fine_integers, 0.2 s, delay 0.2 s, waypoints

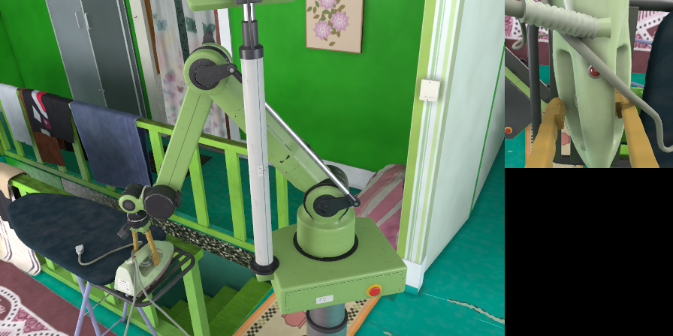R 239 570 862, 0 1 -100, 50 87 1, 60. Camera -1053 367 1908, 86 -13 -50, -19 -98 -7
23877,56984,86203,8130,30332,135,5990

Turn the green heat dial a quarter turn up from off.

23871,56915,86103,16962,26439,111,5956
